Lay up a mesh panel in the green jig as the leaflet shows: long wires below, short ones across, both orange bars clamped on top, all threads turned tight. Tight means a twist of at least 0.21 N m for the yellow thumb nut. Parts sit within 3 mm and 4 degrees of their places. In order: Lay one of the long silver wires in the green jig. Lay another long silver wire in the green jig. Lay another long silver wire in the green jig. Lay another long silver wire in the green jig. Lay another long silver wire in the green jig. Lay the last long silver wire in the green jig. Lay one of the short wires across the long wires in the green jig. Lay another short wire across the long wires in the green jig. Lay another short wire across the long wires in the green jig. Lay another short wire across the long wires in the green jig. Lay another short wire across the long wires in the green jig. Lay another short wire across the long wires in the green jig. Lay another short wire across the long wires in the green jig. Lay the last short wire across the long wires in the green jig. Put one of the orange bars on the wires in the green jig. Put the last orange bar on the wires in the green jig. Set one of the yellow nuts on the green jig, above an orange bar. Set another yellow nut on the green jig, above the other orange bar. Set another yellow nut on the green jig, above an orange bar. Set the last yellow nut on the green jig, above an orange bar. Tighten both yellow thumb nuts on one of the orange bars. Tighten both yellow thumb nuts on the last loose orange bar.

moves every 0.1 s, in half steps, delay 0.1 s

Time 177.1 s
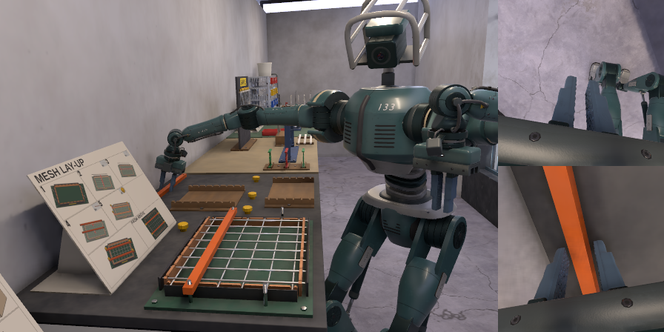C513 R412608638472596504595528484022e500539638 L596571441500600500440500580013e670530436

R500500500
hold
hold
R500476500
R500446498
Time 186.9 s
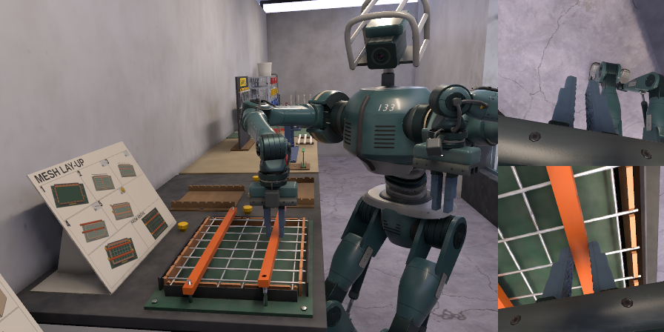C513 R513595477500600501599500484020e505529550 L596571441500600500440500580013e670531436

R500488500
R500478500
R500472500
R500476500
R500484502
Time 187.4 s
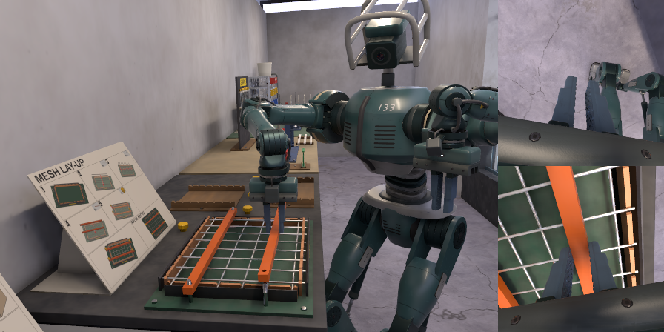C513 R513591477500600501599500484020e505527551 L596571441500600500440500580013e670531436

hold
hold
hold
R500506498504500499500
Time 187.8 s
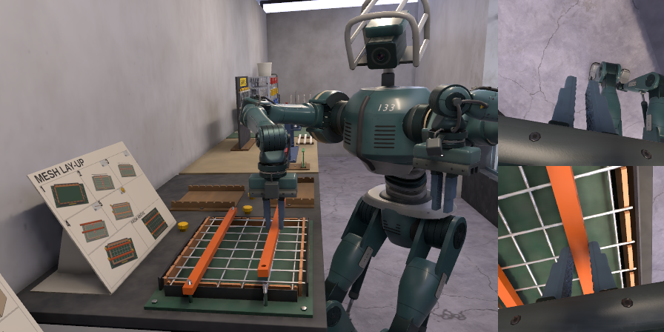C513 R513590477500600501599500484020e505527551 L596571441500600500440500580013e670531436

R502514499506500499500
R502516499
R500512500
R500510500
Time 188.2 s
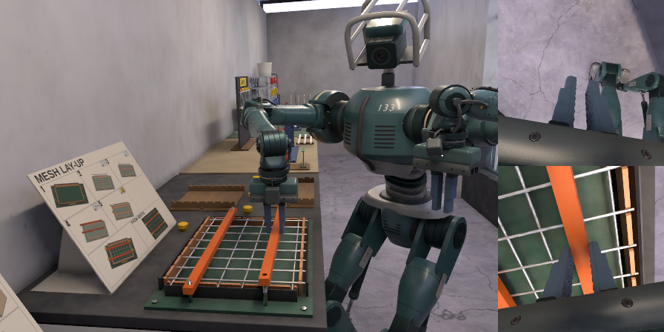C513 R513593477500600504599500484020e506529549 L596571441500600500440500580013e670531436

R500510500
R500506500
hold
hold
